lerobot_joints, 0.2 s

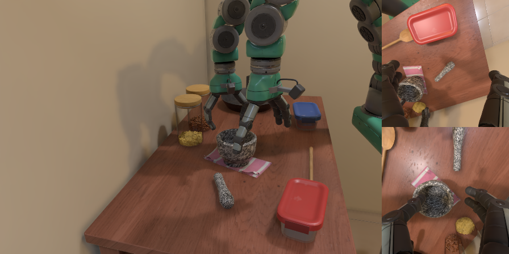R joints -9 12 -7 20 19 22 -5, 611 -11 168, -3 8 -100, 96 26 -1, 75, tips 0 -47 146, 12 45 146, -12 45 147. L joints -12 5 11 25 -24 22 -114, 532 196 223, 0 0 -100, 64 77 0, 126, tips 0 89 137, 12 -88 138, -12 -88 138. Camera 607 798 520, 13 -90 -41, -99 -11 -6
{"right_j1.pos": -9.0, "right_j2.pos": 11.6, "right_j3.pos": -7.4, "right_j4.pos": 19.6, "right_j5.pos": 18.6, "right_j6.pos": 22.4, "right_j7.pos": -5.1, "right_grip.pos": 59, "right_thumb_x.pos": 0.0, "right_thumb_y.pos": -46.8, "right_thumb_z.pos": 145.8, "right_index_x.pos": 11.5, "right_index_y.pos": 45.0, "right_index_z.pos": 146.5, "right_middle_x.pos": -11.5, "right_middle_y.pos": 45.2, "right_middle_z.pos": 146.7, "left_j1.pos": -11.5, "left_j2.pos": 5.0, "left_j3.pos": 11.1, "left_j4.pos": 25.1, "left_j5.pos": -23.7, "left_j6.pos": 21.8, "left_j7.pos": -114.3, "left_grip.pos": 100, "left_thumb_x.pos": 0.0, "left_thumb_y.pos": 89.1, "left_thumb_z.pos": 136.8, "left_index_x.pos": 11.5, "left_index_y.pos": -87.7, "left_index_z.pos": 137.9, "left_middle_x.pos": -11.5, "left_middle_y.pos": -87.8, "left_middle_z.pos": 137.7}

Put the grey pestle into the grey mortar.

{"right_j1.pos": -10.6, "right_j2.pos": 12.9, "right_j3.pos": -8.1, "right_j4.pos": 19.2, "right_j5.pos": 20.1, "right_j6.pos": 21.4, "right_j7.pos": -2.3, "right_grip.pos": 60, "right_thumb_x.pos": 0.0, "right_thumb_y.pos": -46.2, "right_thumb_z.pos": 146.0, "right_index_x.pos": 11.5, "right_index_y.pos": 45.4, "right_index_z.pos": 146.5, "right_middle_x.pos": -11.5, "right_middle_y.pos": 45.8, "right_middle_z.pos": 146.5, "left_j1.pos": -11.6, "left_j2.pos": 5.1, "left_j3.pos": 11.1, "left_j4.pos": 25.1, "left_j5.pos": -23.6, "left_j6.pos": 21.8, "left_j7.pos": -114.3, "left_grip.pos": 100, "left_thumb_x.pos": 0.0, "left_thumb_y.pos": 89.8, "left_thumb_z.pos": 136.1, "left_index_x.pos": 11.5, "left_index_y.pos": -87.9, "left_index_z.pos": 138.2, "left_middle_x.pos": -11.5, "left_middle_y.pos": -88.1, "left_middle_z.pos": 138.1}
